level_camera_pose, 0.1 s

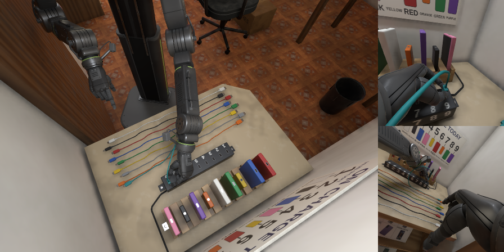R -265 617 402, 21 95 -21, 25 -26 -93, 60, tips 13 -11 103, 13 88 104, 5 36 63, -9 33 56, -18 33 50. L -57 698 126, -61 69 -40, -53 3 85, 1, tips 13 -31 104, 14 -53 106, 6 -37 53, -9 -36 47, -18 -35 43. Base. Camera 759, 1 90 43, 100 -1 0
R434654351521595479525474407060t500500500i500500500m500500500r500500500l500500500 L486675282439569460447503585001t500500500i500500500m500500500r500500500l500500500 B500500500

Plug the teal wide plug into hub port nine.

R434654350521596479525474407060i500501500m501500500 L485677282438569463447498585000t503468482i505533481r500501500
